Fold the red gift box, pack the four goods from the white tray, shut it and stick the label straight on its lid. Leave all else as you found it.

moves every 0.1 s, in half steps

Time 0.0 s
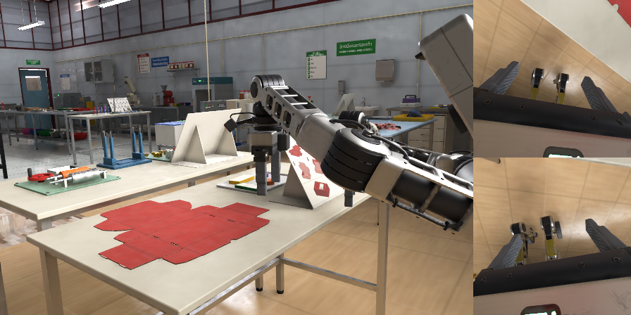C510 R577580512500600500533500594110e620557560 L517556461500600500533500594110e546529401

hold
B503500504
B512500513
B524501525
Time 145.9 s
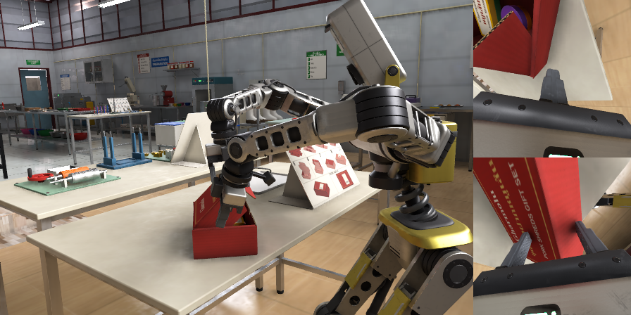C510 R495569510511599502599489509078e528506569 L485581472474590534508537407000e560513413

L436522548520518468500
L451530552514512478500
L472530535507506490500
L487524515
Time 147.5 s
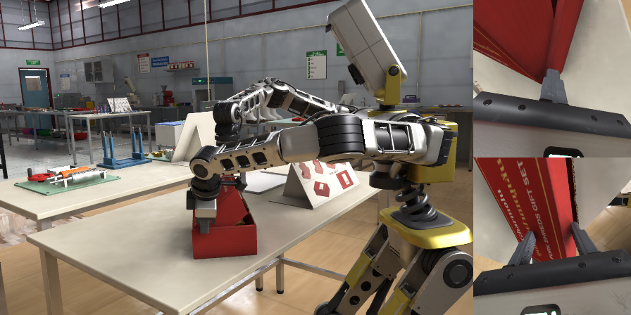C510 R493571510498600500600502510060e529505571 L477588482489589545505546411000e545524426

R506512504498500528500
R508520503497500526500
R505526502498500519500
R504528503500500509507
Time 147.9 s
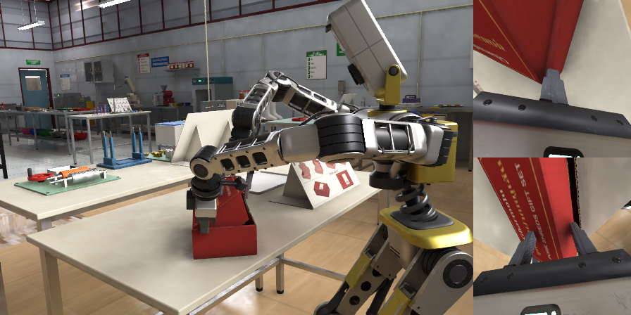C510 R495575511481598498598519510060e531500576 L477588482489589545505546411000e545524426

R501532502500500504500e500498496
R496532502500500504500
R496526500500500509500
R496526500500500509500
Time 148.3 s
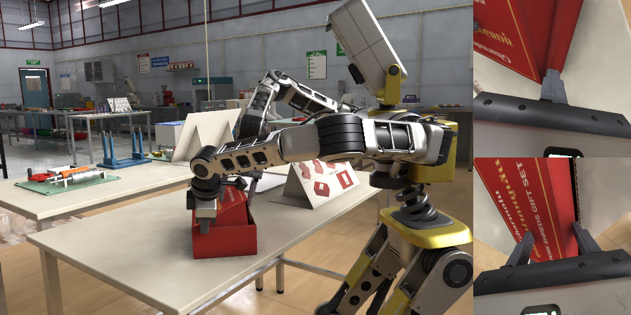C510 R496580511475597498596525510068e531499575 L477588482489589545505545411000e545524426

R496524500500500509500
R498522501499500507511
R498520501500500500500
R500516500501500493512
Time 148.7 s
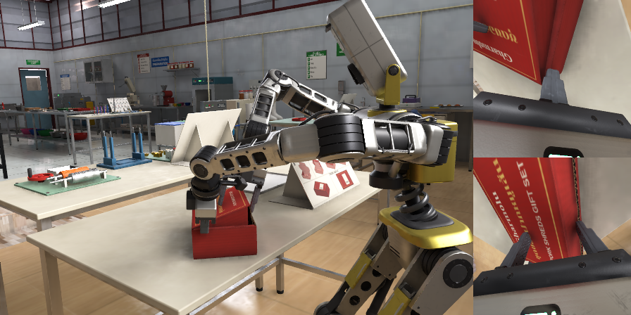C510 R496583511472596498596528509090e531499574 L477588482489589545505546411000e545524426

R506510499502500486500
R513508500502500481500
R513514500501500479500
R511516499501500479500
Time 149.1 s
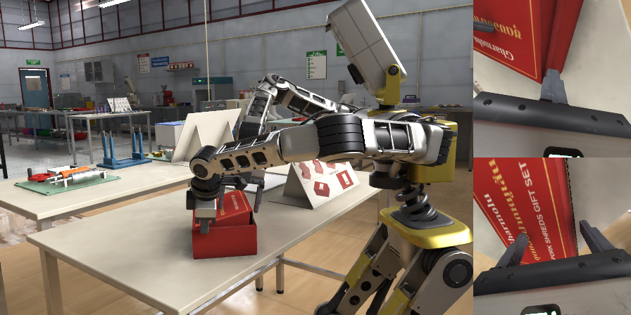C510 R498585511484599499598516509091e530502575 L477588482489589545505546411000e545524426

R507518501502500481500
R506520499503500483500
R504522500502500486500
R504524500501500488500
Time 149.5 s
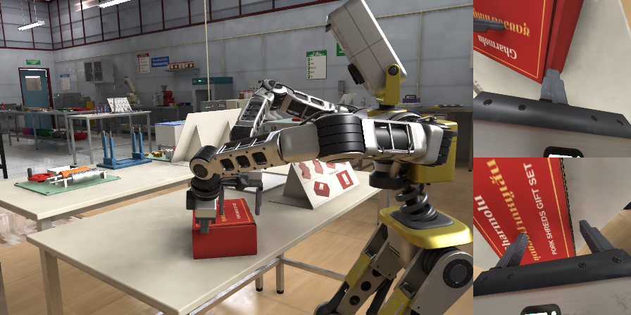C510 R499588511494600500599507509091e528507574 L477588482489589545505546411000e545524426

R502518499
R502510499502500495500
hold
hold
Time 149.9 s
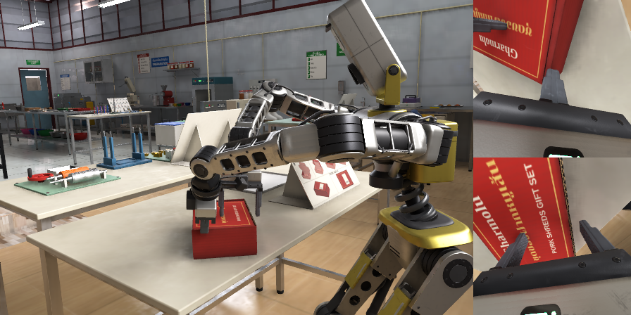C510 R499589511495600500599505509091e527508574 L477588482489589545505546411000e545524426

R502492499 L503498483495498498514
R500468500500498496483 L505470469496498500518
R500430500 L506438462498500501500
R503404501500500500477 L508422461498500501510
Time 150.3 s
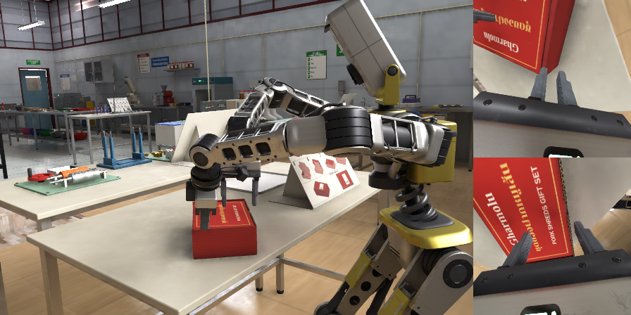C510 R499578511496600500599504510059e528505575 L478580476489590543506544410028e548521423

R500394500e524450504 L504438467
R499394498500500500480 L502458477
R499394498 L503480488
R500398500501500497491 L501494497
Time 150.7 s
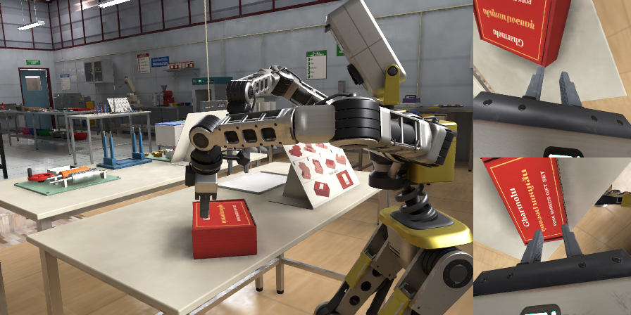C510 R499555511496600500599504510024e533495576 L478572472489590543506544410028e551517420

R500418500
R500444500500500500500
R500474500
R500494500
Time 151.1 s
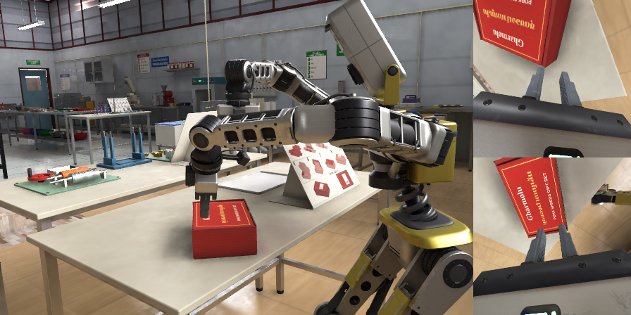C510 R499544511496600500599504510024e536491575 L478572472489590543506544410028e551517420

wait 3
B500500499
B497500492
B492500480
R502500504 L501498502 B487500465
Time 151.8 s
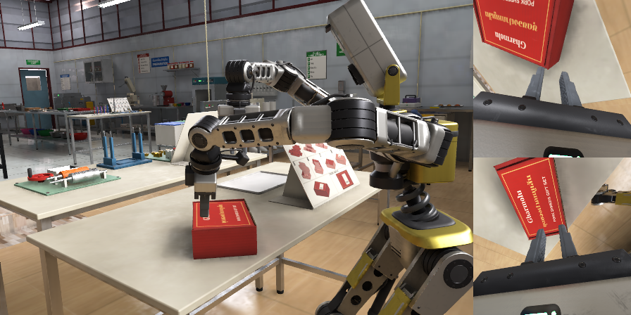C510 R500545514497600500600503507024e539491577 L478572475490590543504544410028e549517422

B483501452
B479501442
L501500502 B476501435
R501498502 L501500502 B475502430
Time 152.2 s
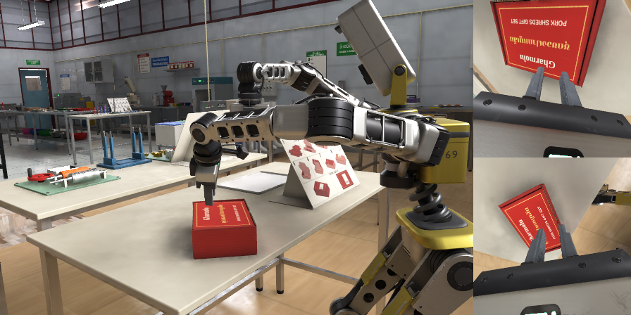C510 R510544534497600501599503490024e558491589 L481572500498590544489544411028e542517435

L501500502500502500500 B474502428
R500500500 B475502429
L500500500 B476501434
B479501443
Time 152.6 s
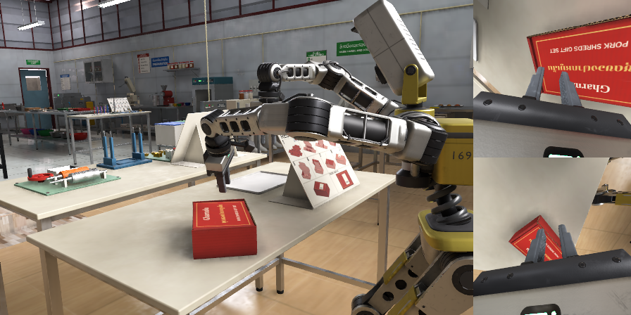C510 R526544557497600501595504469024e585491600 L490572529508590543469544416028e536517453

R499500498 B483501453
B488501465
L498500496 B493500479
R499502498
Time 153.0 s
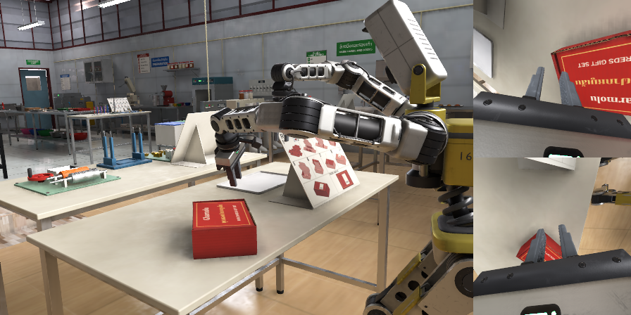C510 R536544566497600501591504458024e599491603 L498572543513590542460543420028e534517462

R498502496 L498502496502498499500
hold
L500500500500500500500
hold
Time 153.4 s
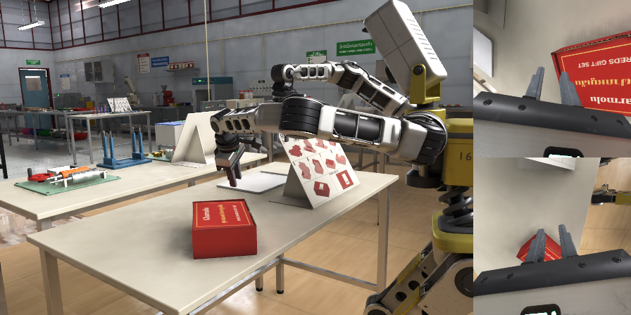C510 R536544566497600502591504458024e599491602 L497572542513589543460544419028e534517461

hold
hold
R508490516503500505500 L498498486497508504500
R520478537505502511500 L495496469494518505500
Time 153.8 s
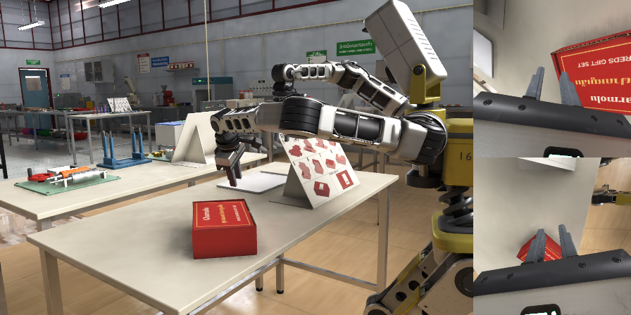C510 R536544567495600503591505458024e600491604 L497572541513590542458543420028e534517461

R534464564508504516500 L490492450491528509500
R546456584512504521500 L484492432486538513500
R554454596514504525500 L481492423485544516500
R557458599514504525500e604482566 L481494421485546516500
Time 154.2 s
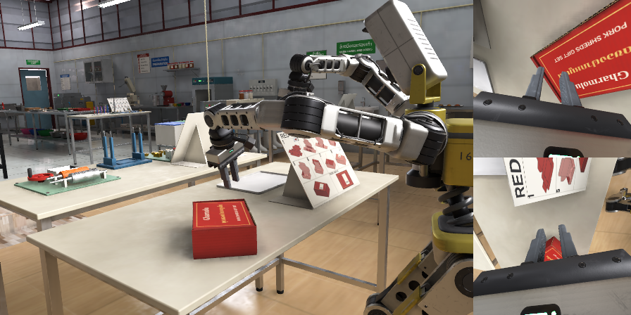C510 R546535584480597511587523457024e618485617 L494570527514594530434531432028e535516458

R558464601513504523500e606494561 L481496421484546514500
R560470600512504521500e605510559 L480498419483546515500
R563476601511506519500e602526558 L480500419483546517500
R563478601511504519500e602538554 L479502422485546516500
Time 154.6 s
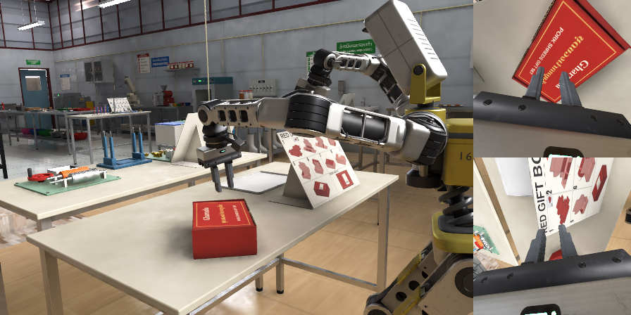C510 R560528606464591521580541457024e641487630 L489569510510599514411515457028e537515453

R563482601510504517500 L479504422485546516500
R565486602510504517500e590576551 L480506425484542514500
R567492601510504517500e585590544 L484504441487532510500
R567494601509504515500e579600536 L488502464491522509500
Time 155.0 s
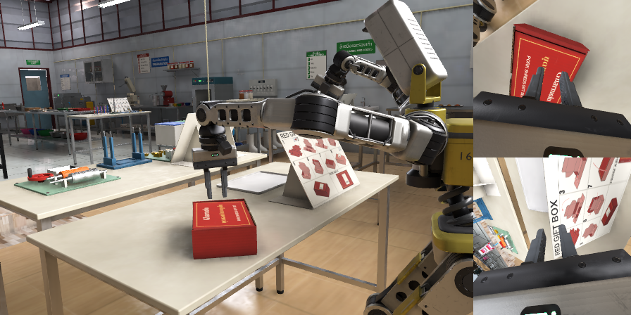C510 R574525628452583528572556459024e663503641 L485570494502600502401502485028e539515447

R568496603510504513500 L494502483495512504500
R568502603509504514500
R569504600509504514500 L500500500
R569506600509504514500
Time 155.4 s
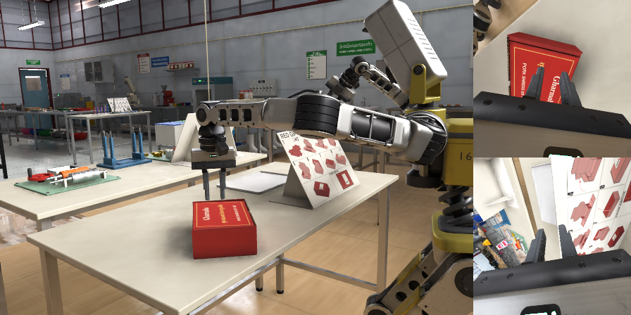C510 R590525650444575535564566461024e678525644 L484570492500600500400500490028e539515446

R569510600509504514500 L500500500
R569516600509504514500
R568522598509504514500
R566530597509504514500
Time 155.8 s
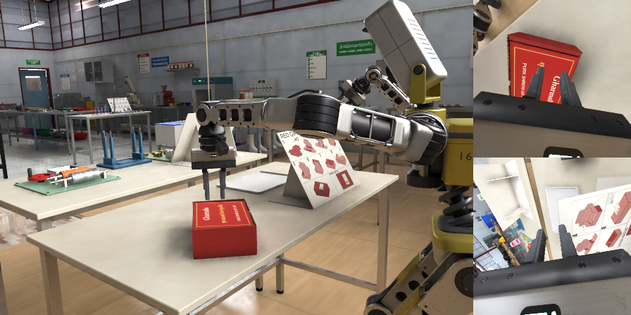C510 R605528671437566541556575464024e689544639 L484570492500600500401500490028e539515446

R562540595509504515500e530572466
R559548589509502515500e531560463
R556560582509502515500
R552572577509504515500
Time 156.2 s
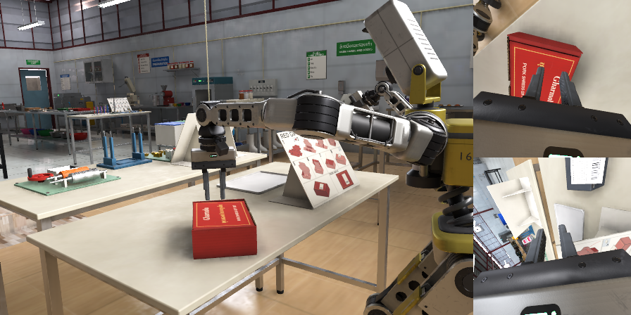C510 R619539691430555546546583469024e696558630 L484570492500600500401500490028e539515446

R542586566509504514500e517558457
R533596555507504514500e508560456
R521604541507504514500e504560456
R513606527507502510500e507548459
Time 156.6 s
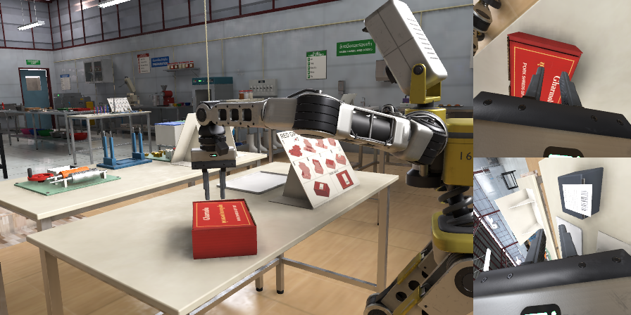C510 R627560703426545551536589473024e698571621 L484570492500600500401500490028e539515446

R507584514505502506500e512524468
R503556507503502505500
R501528502
hold
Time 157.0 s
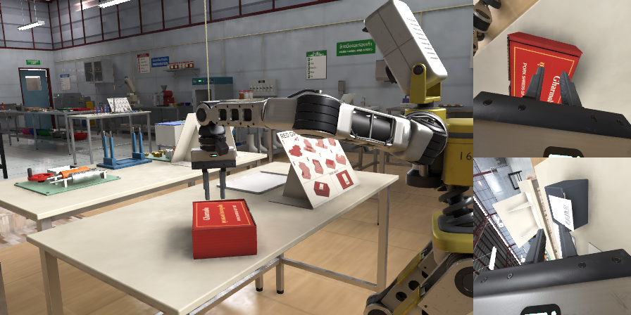C510 R628573706425540552532592475024e699575616 L484570492500600500401500490028e539515446

hold
hold
hold
R497514499504500505500e507504490
R495530498510500511500e510510480
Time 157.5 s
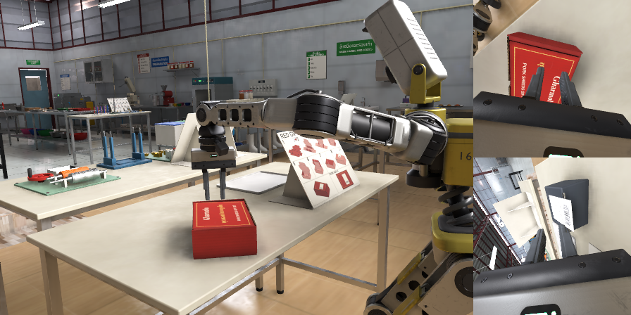C510 R627574705424539553530592476024e700575615 L484570492500600500401500490028e539515446

R493544499512500516500e507518472
R491550500513502518500e499526474
R483548506513502518500e485530483
R474540515511500515500e472530498
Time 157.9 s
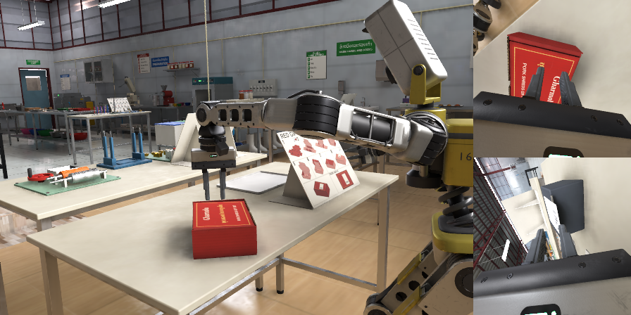C510 R625584706421523557518597485024e699580610 L484570492500600500401500490028e539515446

R466528522509500509500e472514515
R463516524e473502523
R470508521e479500521
R482506513e486500513
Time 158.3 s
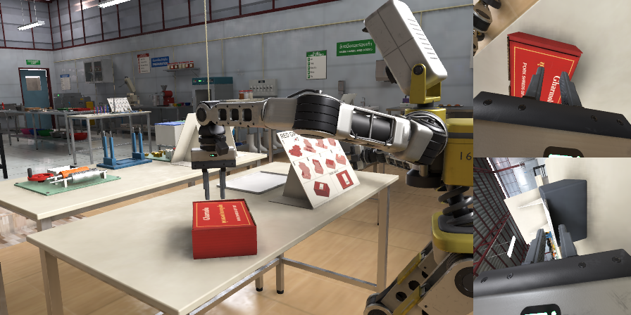C510 R618589711420518557514598489024e693583614 L484570492500600500401500490028e539515446

Re495500504
R498498501
hold
R500500500500500500476
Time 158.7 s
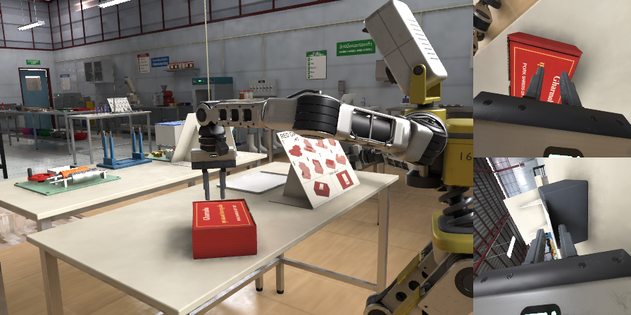C510 R617589711420518557514598489024e692582615 L484570492500600500401500490028e539515446

hold
hold
hold
hold
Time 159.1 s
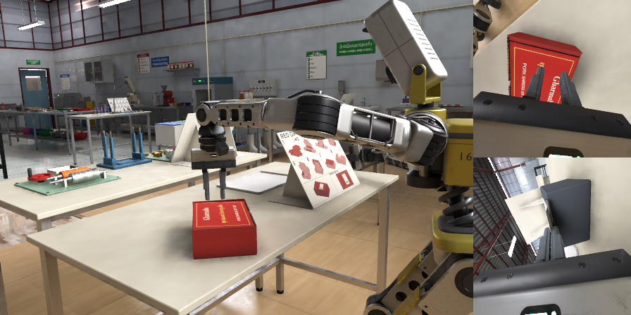C510 R617588711420517557513599490000e692583615 L484570492500600500401500490028e539515446

hold
R502498499496500495500
R500486500494500492500
R500472500493500490500
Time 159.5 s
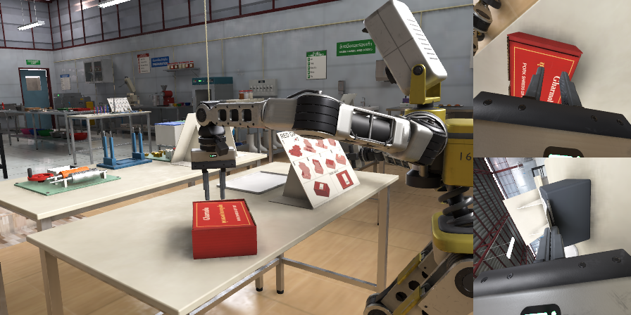C510 R616587712420520557516598487000e695579617 L484570492500600500401500490028e539515446

R499462503492500488500
R497450504490500487500
R494434505489500485500
R492410502490500487500e509428533
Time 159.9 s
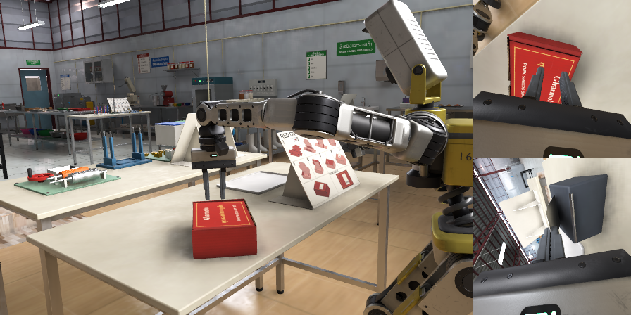C510 R616576712423532555525595480000e701564624 L484570492500600500401500490028e539515446

R492388502490500489500e496440533
R495378503493500490500e487448533
R494376501494500492500e479454534
R490376498495500494500e470456536
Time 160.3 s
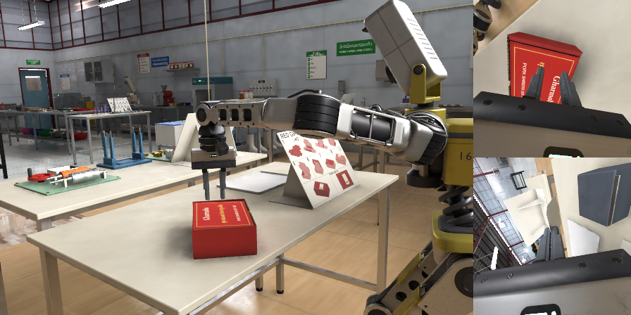C510 R615550713426541553532591475000e698552631 L484570492500600500401500490028e539515446

R483380488
R463400458499498498500
R444426427499494498500
R432448411499492498500
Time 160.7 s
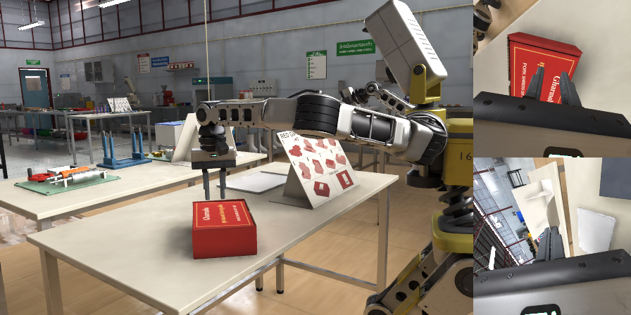C510 R607528704426543551535590474000e693544636 L484570492500600500401500490028e539515446

R426466402499492498500
R426478398500490500500e477484513
R425482396500490500500e476484515
R425486396498490501500
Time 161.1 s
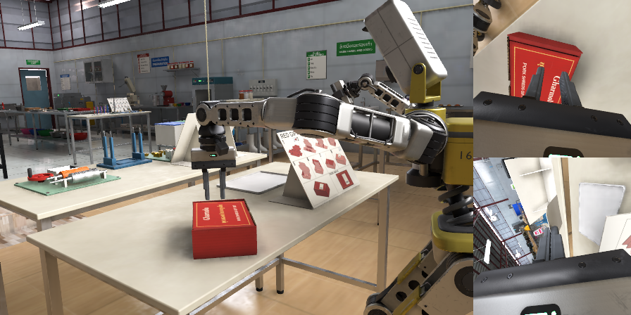C510 R590521682423544546537590476000e689539639 L484570492500600500401500490028e539515446

R424494394498490501500
R424494394500490500500
R425498396500490500500
R425500396500490500500
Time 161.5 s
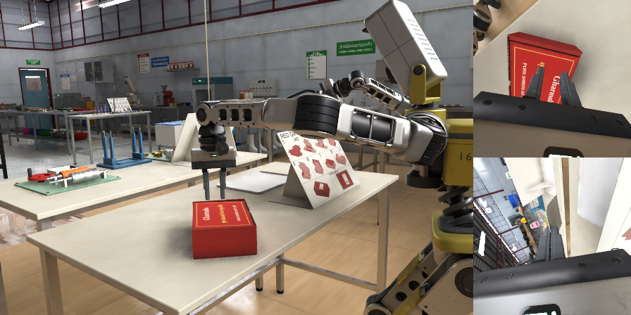C510 R573520659420544540539590478000e680531644 L484570492500600500401500490028e539515446

R426500393500490500500e441446515
R426502393498490501500
R427502395498490501500
R428506394500490500500
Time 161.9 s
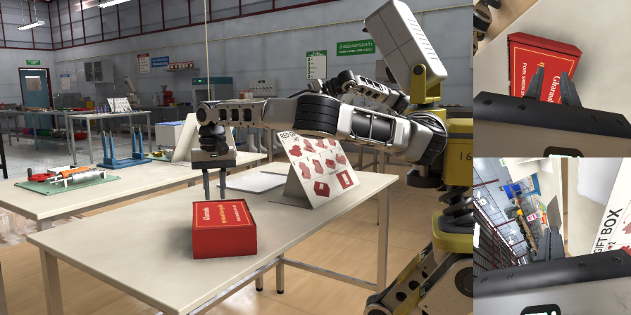C510 R556521636417544534540590481000e664518646 L484570492500600500401500490028e539515446

R428506393500490500500
R428508393500488500500e403446481
R428510393501488502500e403450472
R430514394501488502500e400462465
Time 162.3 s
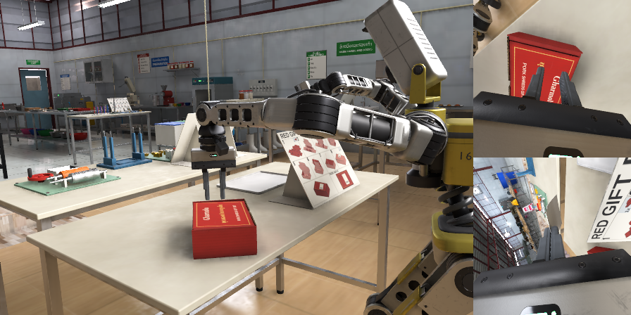C510 R540523612414544528541590485000e642507643 L484570492500600500401500490028e539515446

R432518393500488500500e399472459
R434516392498488501500e402478451
R433520390498486501500e407484447
R434524392500486500500
